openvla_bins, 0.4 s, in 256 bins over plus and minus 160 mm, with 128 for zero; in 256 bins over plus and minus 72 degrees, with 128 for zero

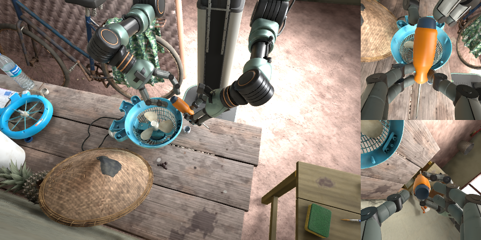R -34 -73 654, 73 54 42, 65 -74 -17, 37, tips 0 -27 144, 12 28 146, -12 27 146. L 35 -26 685, -63 23 74, 28 -82 49, 15, tips 0 17 145, 12 -15 146, -12 -16 146. Camera 1497, -7 -53 -85

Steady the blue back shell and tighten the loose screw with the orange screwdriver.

146 142 139 128 128 128 84 128 127 128 128 128 128 128 128 128 128 128 128 128 128 128 0 128 128 128 128 128 128 128 128 128
